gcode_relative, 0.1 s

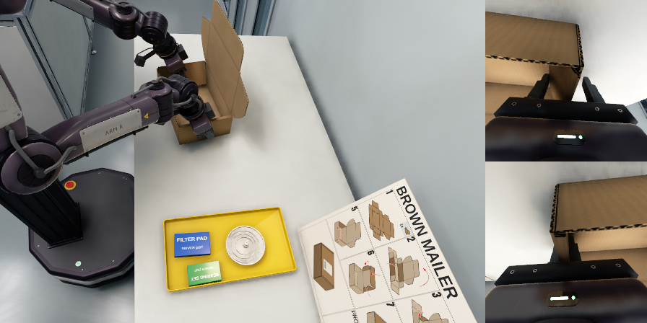R 454 -118 872, 40 1 -92, -4 100 0, 9. L 443 121 881, 41 2 -91, -5 100 0, 66. Base. Camera 242 -641 1589, 32 46 -83, 92 -35 16

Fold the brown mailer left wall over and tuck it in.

T1 G91 G1 X0.0 Y0.0 Z0.0 A0.0 B0.0 C0.0 S6.3
T2 G91 G1 X0.0 Y0.0 Z0.0 A0.0 B0.0 C-0.2 S25.6
